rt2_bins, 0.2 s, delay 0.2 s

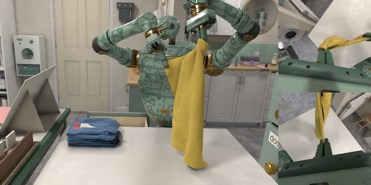R 513 60 1200, 32 50 -80, 94 -10 31, 3. L 529 199 1286, 40 20 -90, -56 -72 -41, 3. Base. Camera 1472 258 1346, -92 -29 -26, -31 95 3

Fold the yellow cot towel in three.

0 131 119 137 118 126 128 255 130 122 127 136 131 110 244 128 128 128
